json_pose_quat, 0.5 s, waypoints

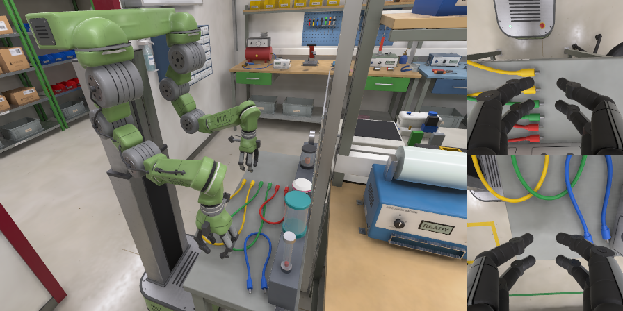R 403 -309 97, 0 0 -100, 100 -2 0, 31, tips 18 -23 146, 18 23 146, -18 23 146, -18 -23 147. L 354 143 76, 0 0 -100, 4 100 0, 30, tips 18 23 146, 18 -23 147, -18 -23 147, -18 23 147. Base. Camera 636 -713 681, -33 79 -52, 93 35 -5
{"right": {"position": [0.403, -0.309, 0.097], "rotation": [0.001, -0.716, -0.698, -0.001], "gripper": 0.031, "thumb": [0.018, -0.023, 0.146], "index": [0.018, 0.023, 0.146], "middle": [-0.018, 0.023, 0.146], "ring": [-0.018, -0.023, 0.147]}, "left": {"position": [0.354, 0.143, 0.076], "rotation": [0.001, -0.021, -1.000, -0.002], "gripper": 0.030, "thumb": [0.018, 0.023, 0.146], "index": [0.018, -0.023, 0.147], "middle": [-0.018, -0.023, 0.147], "ring": [-0.018, 0.023, 0.147]}, "base": [0.000, 0.000, 0.000]}

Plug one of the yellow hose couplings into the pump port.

{"right": {"position": [0.404, -0.309, 0.097], "gripper": 0.030, "index": [0.018, 0.024, 0.146], "middle": [-0.018, 0.024, 0.146], "ring": [-0.018, -0.023, 0.146]}, "left": {"position": [0.350, 0.120, 0.067], "rotation": [0.002, 0.301, -0.954, -0.002], "gripper": 0.031, "thumb": [0.018, 0.023, 0.147], "ring": [-0.018, 0.024, 0.147]}}
